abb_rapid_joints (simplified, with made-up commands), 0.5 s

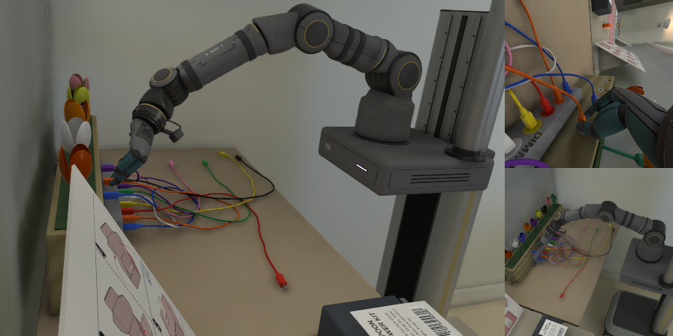R joints -6 65 -11 59 -101 -43 26, 702 110 102, 64 -1 -77, 2 100 0, 0, tips 15 30 104, 14 48 106, 5 38 52. Torso joints 588. Base. Camera 740 908 413, -34 -88 -33, -94 33 10
MoveAbsJ [-6.4,64.6,-11.0,58.5,-101.0,-43.5,26.2], v10, fine, tool0;
g_MoveTo 0.2;
Set_thumb [14.9,30.1,103.8];
Set_index [14.5,48.0,105.5];
Set_middle [5.4,37.7,52.5];
Set_torso [587.7];
Set_base [0.0,0.0,0.0];

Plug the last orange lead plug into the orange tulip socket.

MoveAbsJ [-6.1,67.5,-12.1,53.1,-102.3,-44.5,29.4], v50, fine, tool0;
g_MoveTo 0.0;
Set_thumb [14.9,47.9,96.9];
Set_index [17.2,29.0,96.5];
Set_middle [5.4,37.8,52.4];
